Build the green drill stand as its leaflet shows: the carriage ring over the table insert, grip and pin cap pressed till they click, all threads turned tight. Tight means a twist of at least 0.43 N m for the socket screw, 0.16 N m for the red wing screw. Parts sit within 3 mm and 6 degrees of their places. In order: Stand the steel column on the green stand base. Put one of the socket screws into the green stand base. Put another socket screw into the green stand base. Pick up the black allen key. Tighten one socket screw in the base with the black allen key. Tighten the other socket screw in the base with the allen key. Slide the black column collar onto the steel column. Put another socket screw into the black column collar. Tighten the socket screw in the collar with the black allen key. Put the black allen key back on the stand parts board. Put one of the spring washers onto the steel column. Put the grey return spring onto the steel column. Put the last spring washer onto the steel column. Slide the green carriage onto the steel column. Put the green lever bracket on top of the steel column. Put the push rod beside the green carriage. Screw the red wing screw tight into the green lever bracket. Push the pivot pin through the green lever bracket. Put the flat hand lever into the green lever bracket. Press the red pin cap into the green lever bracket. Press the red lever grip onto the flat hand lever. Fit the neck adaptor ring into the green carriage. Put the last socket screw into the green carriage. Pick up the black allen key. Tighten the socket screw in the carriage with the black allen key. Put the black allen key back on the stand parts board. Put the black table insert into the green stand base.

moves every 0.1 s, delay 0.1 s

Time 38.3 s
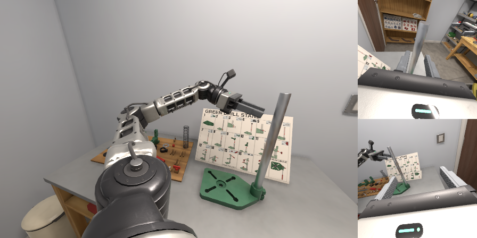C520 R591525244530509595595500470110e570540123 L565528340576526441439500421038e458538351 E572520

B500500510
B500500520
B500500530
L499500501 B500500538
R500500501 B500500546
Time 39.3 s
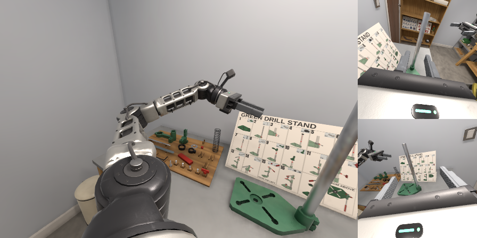C520 R591525245530509595595500470110e571540123 L565528340576526441439500421038e458538351 E572520

L500500501 B500500579
B500500581
B500500582
B500500582
B500500580
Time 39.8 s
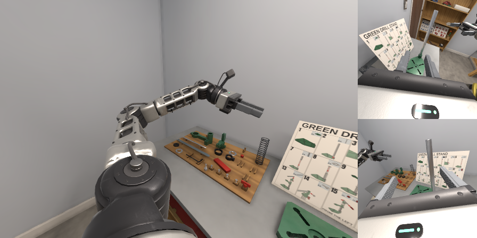C520 R591525245530509595595500470110e571540123 L565528340576526441439500421038e458538351 E572520

B500500577
B500500573
B500500569
L500500499 B500500563
B500500556
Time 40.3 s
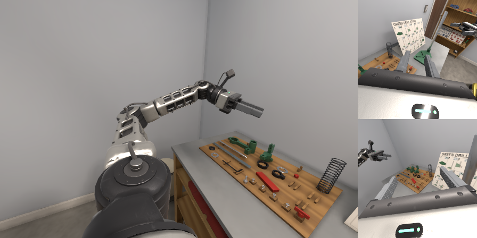C520 R591525245530509595595500470110e571540123 L565528340576526441439500421038e458538351 E572520

B500500549
B500500541
B500500532
L501500499 B500500523
R500500499 B500500514
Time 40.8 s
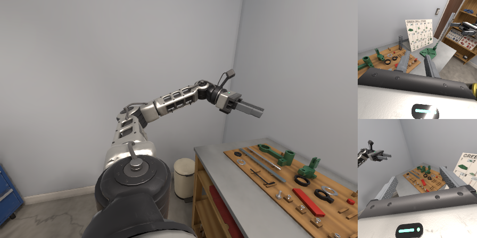C520 R591525245530509595595500470110e571540123 L565528340576526441439500421038e457538351 E572520

L501500499
R500500499
hold
hold
hold
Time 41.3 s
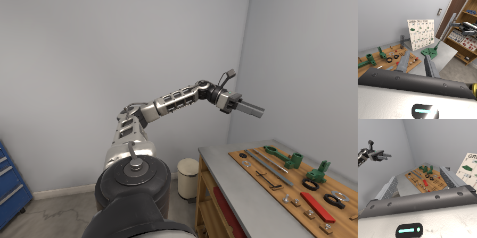C520 R591525244530509595595500470110e570540123 L565528340576526441439500421038e458538351 E572520

E490500
E468500
E437500
E405501
E377501
E358502
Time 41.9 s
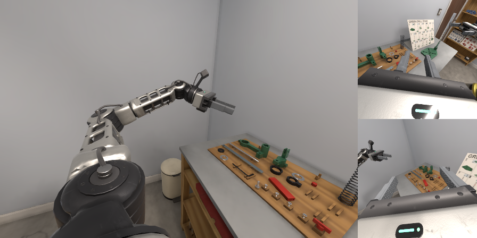C520 R585525264509509599600500491110e591540141 L539528352587526459457500410038e433538340 E560520

E347502
E347502
E358501
E379501
E408501
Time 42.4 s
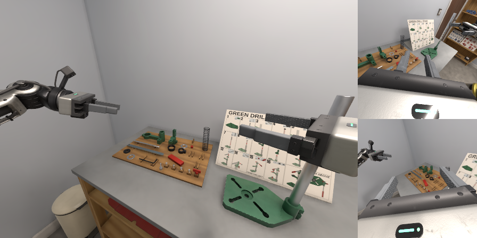C521 R534525314436509576577500564110e626539232 L440528344591526533534500406038e373537260 E514521

E442501
hold
hold
hold
hold
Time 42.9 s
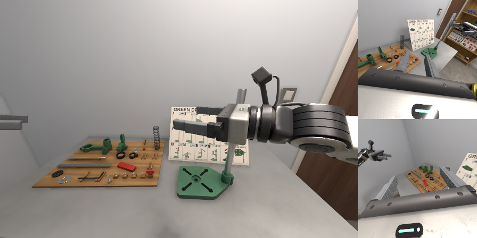C521 R504525321414509551551500586110e618539273 L405527318575526561563500422038e369537217 E495521

hold
hold
R488515507497502497460
R475531513493505493460
R467540517491506492460
R466541517492507492460
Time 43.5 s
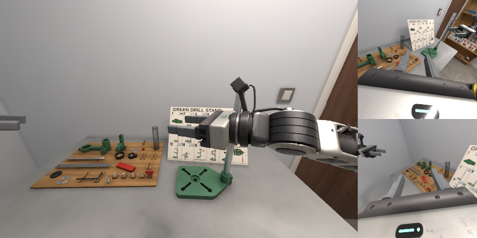C521 R497533325418517554555502584070e613541281 L405527318575526561563500422038e369537217 E495521

R467541517492507491460
R467541517492507491489
R466541517492507491500
R466541517492507492500
R467541517491508492500
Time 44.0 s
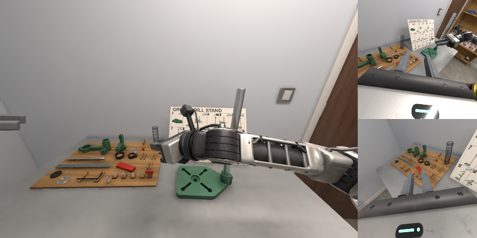C521 R476558335430540560567505574020e586549302 L405527318575526561563500422038e369537217 E495521

R467542517491508491500
R467541517492508491500
R468541516492508491500
R469542517492508491500
R470542517492509491500
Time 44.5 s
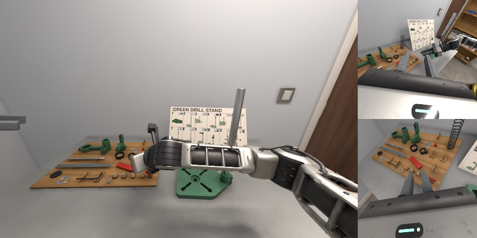C521 R460578343446558561577504564020e565552307 L405527318575526561563500422038e369537217 E495521

R476538515492509492500
R483531512493507493500
R490519508496504495500
R496508504498502498500
R499502502
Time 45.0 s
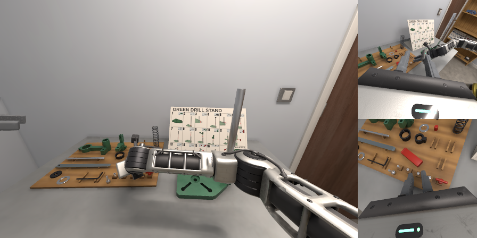C521 R450594350462570560584500554020e543555307 L405527318575526561563500422038e369537217 E495521

R500501501
R500501500500500500500
hold
hold
R496509504500500499500
R493518508
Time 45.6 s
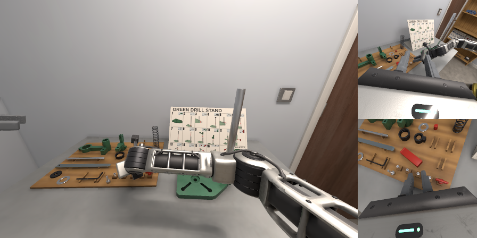C521 R450594350462571560584500554020e543555307 L405527318575526561563500422038e369537217 E495521

R493519508
R495515507
R497513506
R497511505
R498506503
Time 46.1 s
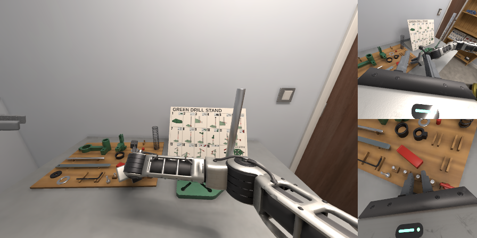C521 R447603354463571560584499554020e538559305 L405527318575526561563500422038e369537217 E495521

hold
hold
R500500500501500500480
hold
R500500500500500500500
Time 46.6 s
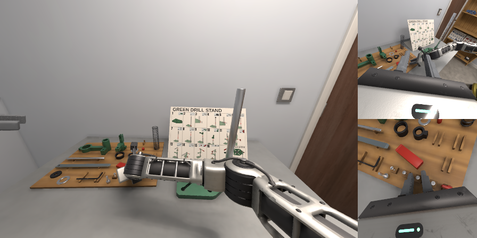C521 R447604355463571560584499554009e537560305 L405527318575526561563500422038e369537217 E495521

hold
R500498500
R500489500
R501480499499501501500
R508477493497503505500
R517478486494506509500
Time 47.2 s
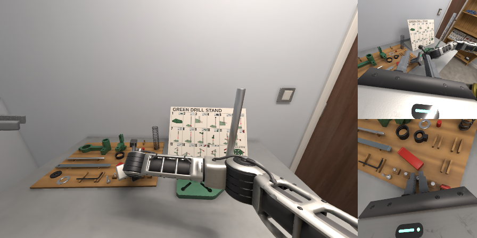C521 R447599354462571560585501553009e540557306 L405527318575526561563500422038e369537217 E495521

R527476479492508511500
R533473475491509512500
R537473474490509512500
R539475474488509511500
R540477475487510511500
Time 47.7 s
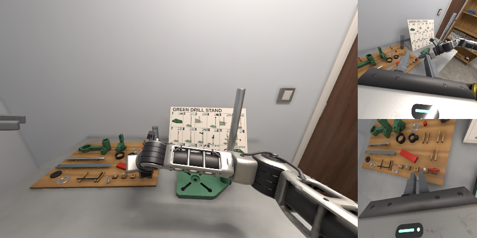C521 R463585342456571555589527537009e561558307 L405527318575526561563500422038e369537217 E495521

R540478477487510510500
R540480479487510509500
R540482480487511509500
R539483481487511509500
R539484482487511508500
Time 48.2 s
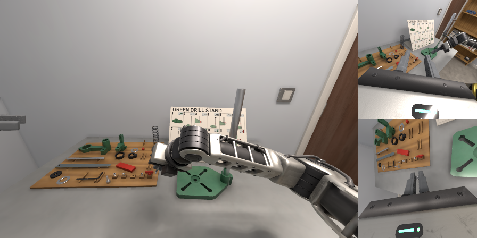C521 R485573330452574547586549511009e581558302 L405527318575526561563500422038e369537217 E495521

R540485484487511508500
R540487485486511508500
R540491489486511508500
R540496494486511507500
R540502498486511507500
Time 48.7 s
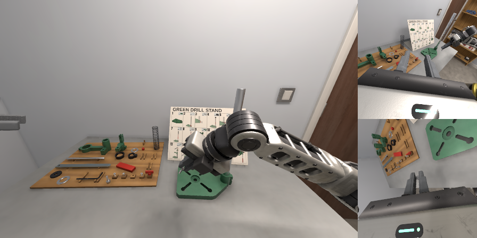C521 R504567323449576540578560484009e596557294 L405527318575526561563500422038e369537217 E495521

R540505501487511507500
R540507503487511507500
R540508504487511507500
R540509506487511507500
R541511507486511507500
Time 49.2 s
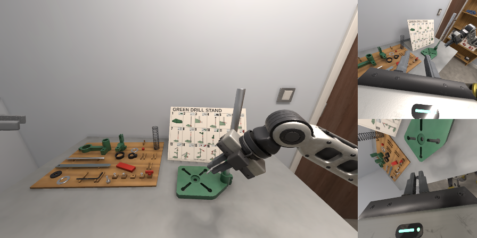C521 R526569323446578531563562454009e614556276 L405527318575526561563500422038e369537217 E495521

R541513508486511506500
R540514509487511506500
R539516510487511506500
R539518511486511506500
R539519513486511506500
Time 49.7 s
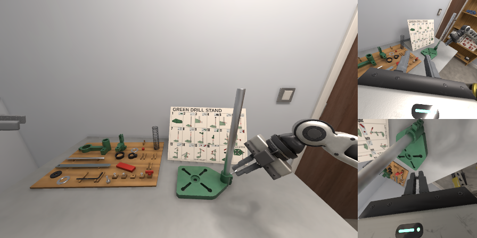C521 R548577328442578523544554428009e623552260 L405527318575526561563500422038e369537217 E495521

R537521514486511506500
R531526517486511506500
R523531519486511505500
R513535521486511505500
R505537522486511505500
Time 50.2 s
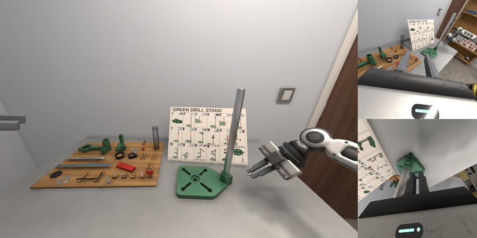C521 R565589336437576515521536409009e623554260 L405527318575526561563500422038e369537217 E495521

R498537520486511505500
R494534516486510505500
R490525510487510505500
R488516505488509504500
R491508502492506502500
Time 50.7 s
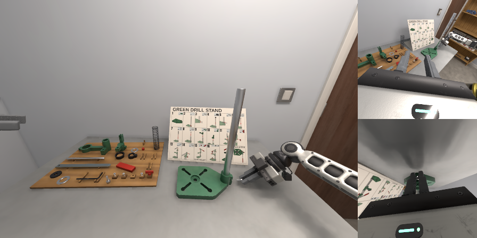C521 R564607345431572508500511401009e614565270 L405527318575526561563500422038e369537217 E495521

R496502501496503501500
R499500500
hold
hold
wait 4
R498501501500499501500
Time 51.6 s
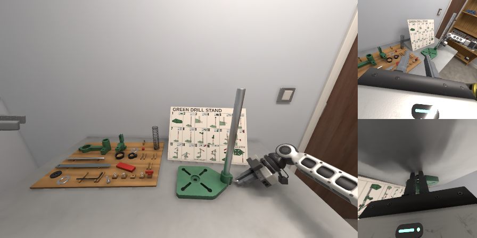C521 R562609346430571506494503400009e613567271 L405527318575526561563500422038e369537217 E495521

R496501501
R495501501
R495500501
R496500500
R498500500
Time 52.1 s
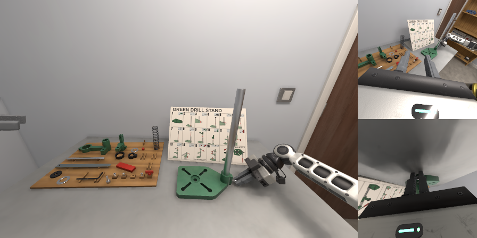C521 R560610346429570505495503400009e612568272 L405527318575526561563500422038e369537217 E495521

hold
hold
R498500500
R496500500
R495500500
R495500500
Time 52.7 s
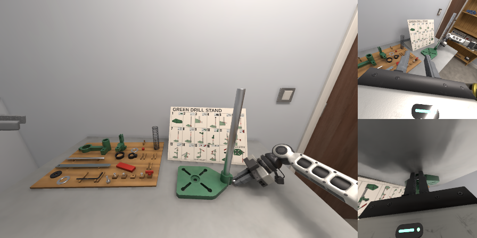C521 R559610346429570505495503400009e612568272 L405527318575526561563500422038e369537217 E495521

hold
hold
hold
R500500500500500500510
R500500500500500500508
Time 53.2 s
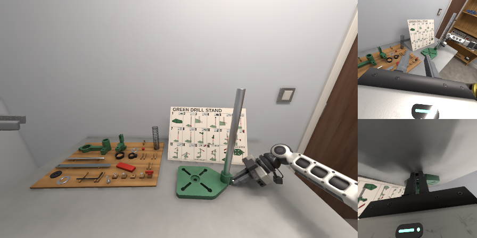C521 R557610346429571505495503400011e612568273 L405527318575526561563500422038e369537217 E495521

hold
hold
R505495500
R514486499
R519481498503499499500
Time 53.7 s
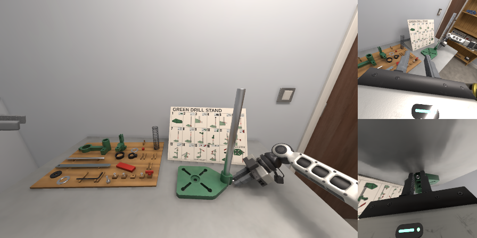C521 R560607346429571506495503400017e613567272 L405527318575526561563500422038e369537217 E495521

R516482496508496498500
R508482493512493496500
R502481489514492495500
R496479485515491494500e515482482
R491479483516491494500
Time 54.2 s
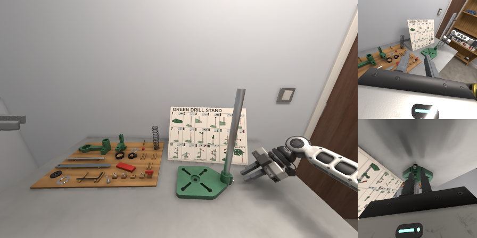C521 R564598342433573512506522403017e618562267 L405527318575526561563500422038e369537217 E495521

R485479483516490494500
R480479482515490494500
R475480482515490493500
R472480482515490493500
R467483484514490493500
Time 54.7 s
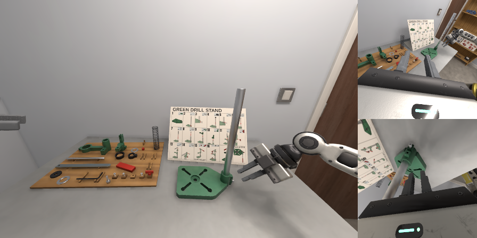C521 R554587333440576523528547416017e623554259 L405527318575526561563500422038e369537217 E495521

R462487488513489493500
R457491492513489492500
R454494495514489492500
R452495496514489493500
R451496497513488492500
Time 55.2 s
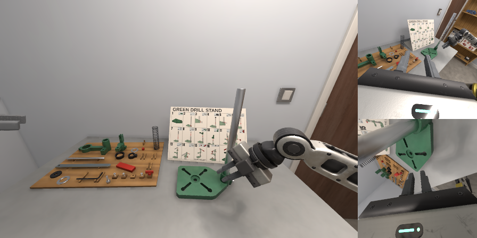C521 R529581327446578532552561441017e616560271 L405527318575526561563500422038e369537217 E495521

R450497498513488492500
R450497498513488492500
R450498499512488492500
R450498499512488492500
R450499500512488492500
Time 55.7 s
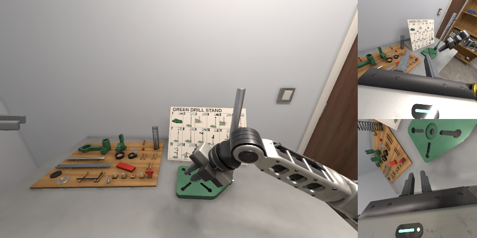C521 R502579327450578538573562470017e594565292 L405527318575526561563500422038e369537217 E495521

R451499500512487492500
R453500501511487492500
R454501502511487492500
R455501503511486492500
R456501503511486493500
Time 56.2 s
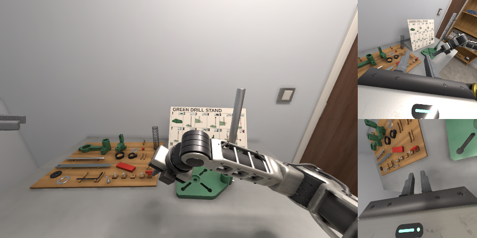C521 R479579327452577542584553498017e575563302 L405527318575526561563500422038e369537217 E495521

R458503505511486493500
R461506509511486493500
R465508513510485493500
R468510516510485493500
R471512518510485494500
